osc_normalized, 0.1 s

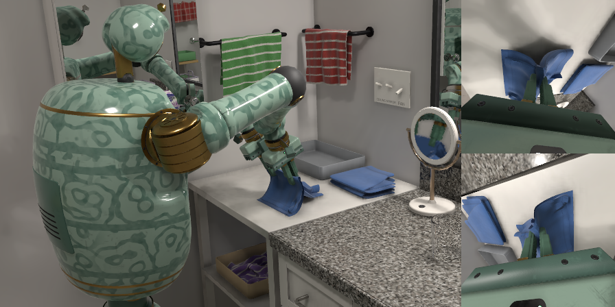R 566 17 948, 37 -2 -93, -93 8 -37, 8. L 578 120 947, 33 -28 -90, 92 -9 37, 9. Base. Camera -472 -1223 1508, 53 80 -28, 82 -57 -7

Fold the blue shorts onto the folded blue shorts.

[0.007, -0.020, 0.045, -0.006, -0.072, 0.001, 0.92, 0.003, -0.023, 0.043, -0.009, -0.070, 0.001, 0.92, 0.000, 0.000, 0.000]
